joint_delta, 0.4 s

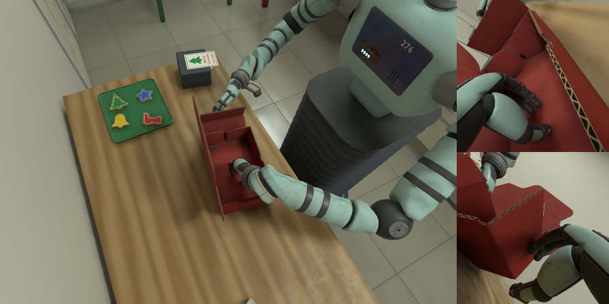R joints -5 38 -21 115 -2 0 14, 441 -191 75, 79 23 -56, 39 52 76, 46, tips 12 10 104, 18 69 105, 3 68 105. L joints 43 25 -41 84 89 -76 -25, 475 25 16, 9 -5 -99, -6 100 -5, 24, tips 12 -21 104, 18 -58 106, 4 -57 105. Torso joints 296. Base. Camera 679 285 759, -25 -41 -87, -89 44 5

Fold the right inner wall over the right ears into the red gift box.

R541472459486502465499499t500500500m500500500 L494496502491499508485503t504502501i500500500m500500500 B500500500
